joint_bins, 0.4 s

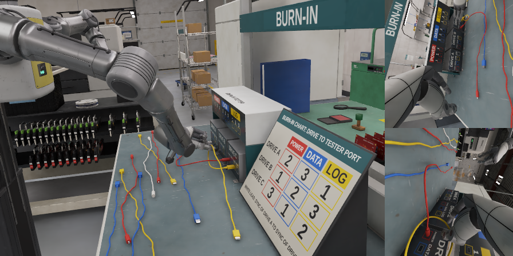R joints 67 36 -114 79 -66 -32 87, 677 -22 100, 88 9 -48, -7 100 5, 8, tips 16 33 135, 17 68 135, 7 47 80, -11 44 71. L joints 66 93 -119 128 -19 -43 73, 508 426 210, 34 46 -82, -80 59 0, 15, tips 15 -29 134, 16 -72 135, 7 -47 80, -11 -43 71. Torso joints 907. Base. Camera 459 -1195 523, 12 95 -28, 99 -15 -7

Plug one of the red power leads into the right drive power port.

128 128 128 128 128 128 128 0 129 135 128 128 122 128 128 128 128 128 128 128 128 128 128 128 128 128 128 36 128 128 128 128 128 128 128 128 128 128 128 128 128 128 128 128
